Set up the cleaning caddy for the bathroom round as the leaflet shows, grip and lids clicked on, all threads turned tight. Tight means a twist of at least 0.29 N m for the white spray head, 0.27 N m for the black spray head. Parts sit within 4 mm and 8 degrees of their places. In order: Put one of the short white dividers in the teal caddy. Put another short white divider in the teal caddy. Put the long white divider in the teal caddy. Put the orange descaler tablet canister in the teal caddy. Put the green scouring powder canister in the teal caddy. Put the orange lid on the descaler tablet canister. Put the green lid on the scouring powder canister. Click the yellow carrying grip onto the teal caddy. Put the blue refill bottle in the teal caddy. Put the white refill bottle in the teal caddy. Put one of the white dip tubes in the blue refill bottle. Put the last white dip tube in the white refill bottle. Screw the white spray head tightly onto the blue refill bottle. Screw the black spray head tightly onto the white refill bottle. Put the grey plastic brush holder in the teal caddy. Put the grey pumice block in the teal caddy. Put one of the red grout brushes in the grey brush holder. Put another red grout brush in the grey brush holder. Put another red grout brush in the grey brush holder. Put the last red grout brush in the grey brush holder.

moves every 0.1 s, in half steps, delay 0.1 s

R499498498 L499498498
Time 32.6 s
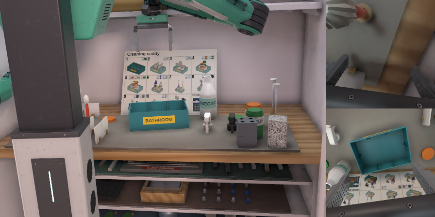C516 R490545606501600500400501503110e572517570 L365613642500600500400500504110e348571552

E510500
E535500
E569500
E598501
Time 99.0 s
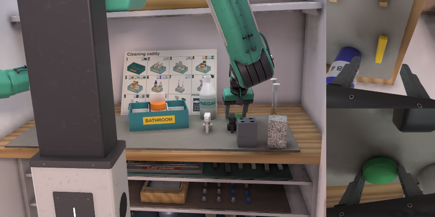C516 R566611618497590543400500494058e559545501 L402600572459591510474500403072e366549496

R461412470
R450410463
R446410466
R434420476
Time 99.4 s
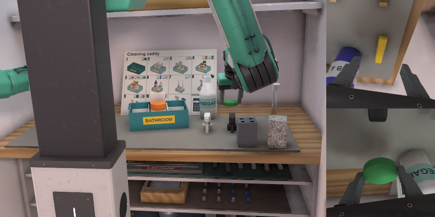C516 R558595612497590544400500494058e559547493 L402600572459591510474500403072e366549496

R419432488
R406452504
R400470519
R393482528
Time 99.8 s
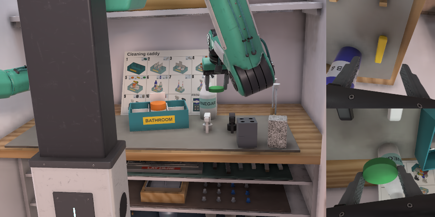C516 R541583611497590543400500494058e552549495 L402600572459591510474500403072e366549496

R393486530
R395492528
R395494528
R395496530
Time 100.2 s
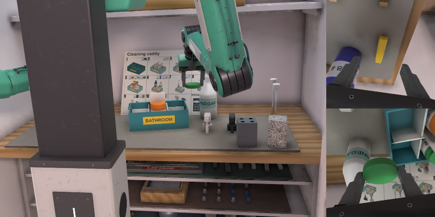C516 R519580617497590543400500494058e540551504 L402600572459591510474500403072e366549496

R395498530
R401498527
R411498524
R430500519
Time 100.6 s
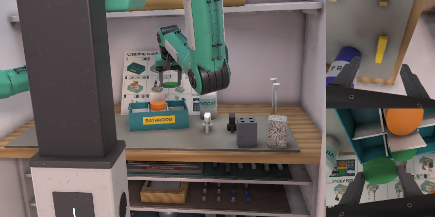C516 R497580623497590543400500493058e526550512 L402600572459591510474500403072e366549496

R451504511
R474502504
hold
hold
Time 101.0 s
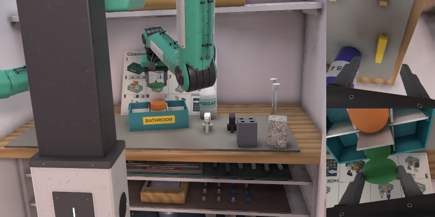C516 R488581626497590543400500493058e522549515 L402600572459591510474500403072e366549496

hold
hold
hold
R504500497
R506500497
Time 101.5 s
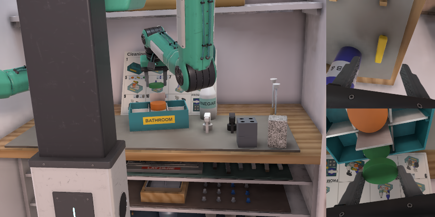C516 R488581625497590543400500493058e522549514 L402600572459591510474500403072e366549496

hold
hold
hold
R499518496
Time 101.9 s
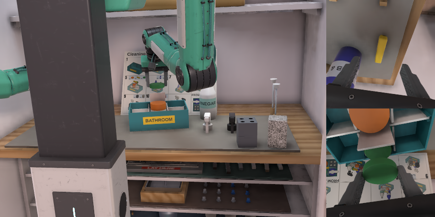C516 R489581625497590543400500493058e522549514 L402600572459591510474500403072e366549496

R501536494
R502542488
R502534484
R502532486
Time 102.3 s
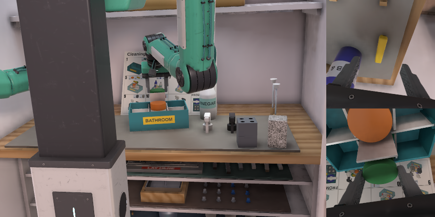C516 R489589624497590543400500493058e523550511 L402600572459591510474500403072e366549496

R501528494
R502526498
R500524498
R501520496
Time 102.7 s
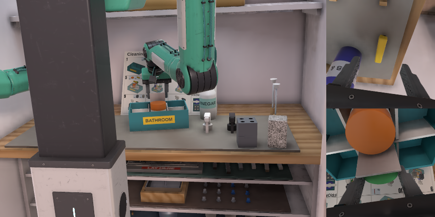C516 R489593623497590544400500493058e523550511 L402600572459591511474500403072e366549496

hold
hold
R501508496498500500514 L491526505500500500468
R501496494 L479552509
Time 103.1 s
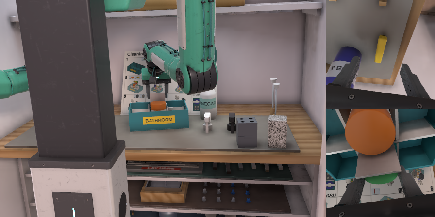C516 R489593623497590544400500493069e523551510 L402602573459591511474500403072e366549496

R500466490498500500500 L471566508
R503440479 L470560505
R515428467496500501500 L476548502e492496503
R530428459492502499500 L484536500e493496507
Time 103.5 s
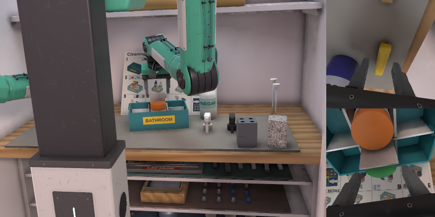C516 R490584620497591542400500493072e524551509 L396614574459591510475499403040e364549496

R556450443490502500500 L494518501
R576478426490502500500
R586496414490500500500 L502498500
R586498412490500500500
